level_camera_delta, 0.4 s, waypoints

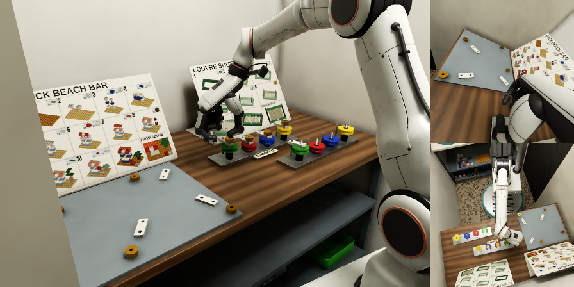R 18 402 919, 15 99 1, -97 15 -19, 14, tips 24 41 155, 25 92 157, 9 62 105, -14 57 94, -30 55 85. Base. Camera 1330, 0 41 91, 100 1 0

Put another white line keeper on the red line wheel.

R359525465502529503501t500500500i500499500m500500500r500500500l500500500 B500500500
